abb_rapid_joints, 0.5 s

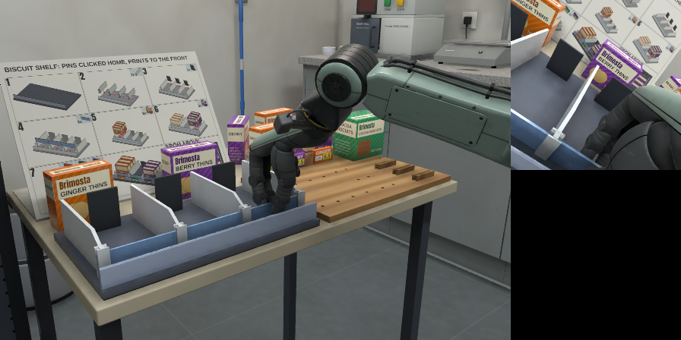R joints -32 0 105 -17 -68 28, 531 232 846, 5 3 -100, 100 9 5, 4, tips 19 43 149, 31 65 150, 8 67 150, -14 52 68. Torso joints 712. Base. Camera -114 630 1151, 83 -47 -31, -50 -87 -1
MoveAbsJ [-31.5,-0.4,104.9,-16.9,-68.2,28.2], vmax, fine, tool0;
g_MoveTo 4.1;
Set_thumb [18.8,42.8,148.9];
Set_index [30.7,65.2,150.3];
Set_middle [7.5,66.9,149.9];
Set_ring [-13.8,52.1,67.9];
Set_torso [712.2];
Set_base [0.0,0.0,0.0];

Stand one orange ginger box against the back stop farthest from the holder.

MoveAbsJ [-31.5,2.2,115.0,-15.9,-80.4,24.5], vmax, fine, tool0;
g_MoveTo 21.6;
Set_thumb [19.6,33.4,148.9];
Set_index [30.7,77.8,150.3];
Set_middle [8.6,77.0,149.8];
Set_ring [-13.7,48.0,79.1];
